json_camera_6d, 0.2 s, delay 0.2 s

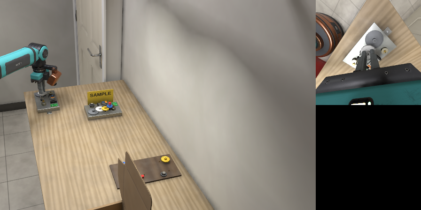R -621 -77 1761, -8 84 53, 20 -51 84, 12. Base. Camera 988, 8 -84 -53
{"arm": {"position": [-0.621, -0.077, 1.761], "rotation": [-0.976, -0.176, 0.125, 0.199, -0.507, 0.839], "gripper": 0.012}, "base": [0.000, 0.000, 0.000]}

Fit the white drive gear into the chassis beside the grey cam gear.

{"arm": {"position": [-0.622, -0.067, 1.767], "rotation": [-0.976, -0.176, 0.125, 0.199, -0.508, 0.838], "gripper": 0.000}, "base": [0.000, 0.000, 0.000]}
